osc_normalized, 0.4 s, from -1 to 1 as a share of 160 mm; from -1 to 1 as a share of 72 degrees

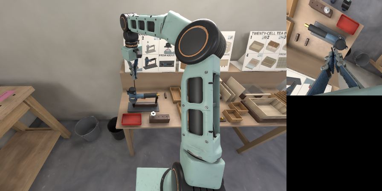R 550 202 1108, -1 -1 -100, -71 71 0, 3. Base. Camera 2 136 1472, 72 1 -70, 2 -100 0

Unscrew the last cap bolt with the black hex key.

[0.018, -0.009, 0.001, 0.002, 0.005, 0.676, 1.00, 0.000, 0.000, 0.000]
